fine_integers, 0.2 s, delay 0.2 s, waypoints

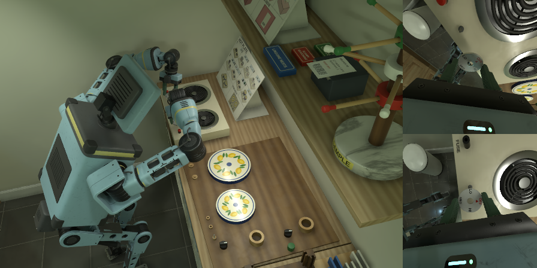R 489 79 126, 4 31 -95, 100 -9 1, 53. L 533 264 144, -26 -19 -95, 58 -81 0, 53. Base. Camera 4 -1264 1420, 29 65 -70, 88 -46 -6
48869,7926,12572,-21535,-19617,-3541,5266,53308,26419,14384,28624,9172,-4682,5270,0,0,0

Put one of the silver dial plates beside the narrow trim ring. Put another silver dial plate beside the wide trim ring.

49557,10954,10372,-20499,-20577,-3433,4274,54489,31673,10384,28974,8318,-4740,4273,-5,-42,-4
